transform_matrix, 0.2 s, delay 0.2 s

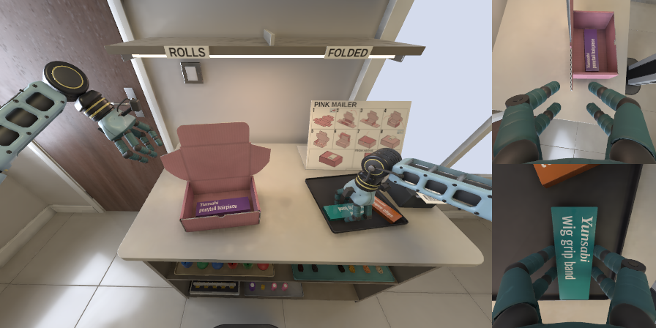R 464 -357 19, 0 0 -100, -99 -13 0, 48, tips 19 -31 131, 19 33 131, -19 32 131, -19 -32 131. L 535 286 228, 4 -50 -87, -99 -12 2, 39, tips 18 28 131, 19 -28 131, -19 -28 131, -19 28 131. Base. Head 0 41. Camera 138 0 524, 75 0 -66, 0 -100 0
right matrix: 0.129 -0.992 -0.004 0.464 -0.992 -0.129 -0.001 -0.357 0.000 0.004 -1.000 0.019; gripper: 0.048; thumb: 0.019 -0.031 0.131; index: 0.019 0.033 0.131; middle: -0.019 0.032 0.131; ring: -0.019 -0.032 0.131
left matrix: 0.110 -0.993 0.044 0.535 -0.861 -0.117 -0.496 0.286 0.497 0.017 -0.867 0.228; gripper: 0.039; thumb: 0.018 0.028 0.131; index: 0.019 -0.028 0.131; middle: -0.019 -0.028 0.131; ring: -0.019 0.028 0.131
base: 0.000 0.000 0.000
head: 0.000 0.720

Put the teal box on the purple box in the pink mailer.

right matrix: 0.128 -0.992 -0.004 0.464 -0.992 -0.128 -0.001 -0.357 0.000 0.004 -1.000 0.030; gripper: 0.031; thumb: 0.019 -0.019 0.128; index: 0.019 0.012 0.126; middle: -0.019 0.013 0.126; ring: -0.019 -0.012 0.126
left thumb: 0.018 0.027 0.131; index: 0.019 -0.027 0.130
head: 0.003 0.721
